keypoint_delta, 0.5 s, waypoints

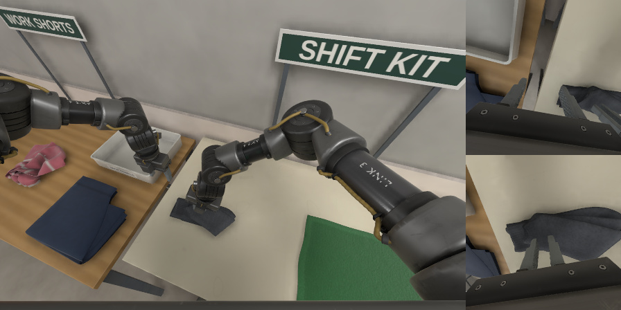R -122 663 302, -29 95 10, 92 30 -23, 20. L -278 613 412, 0 100 0, 95 0 -31, 65. Base. Head 0 50. Camera 1550, 0 77 64, 100 0 0

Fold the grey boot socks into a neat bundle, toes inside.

R488459510486498500525506496 L530495486492503503491497501 B500500500
